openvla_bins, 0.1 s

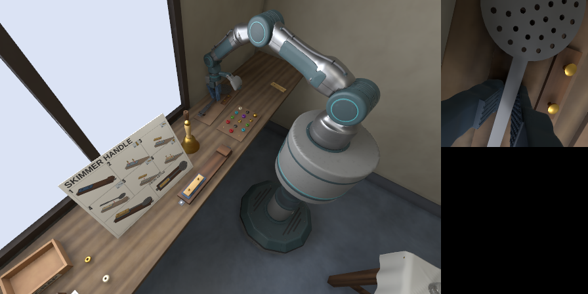R -17 -303 1263, 9 66 75, 85 34 -40, 15. Base. Camera 863, 5 -59 -81

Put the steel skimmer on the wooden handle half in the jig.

128 126 125 128 128 128 0 128 128 128
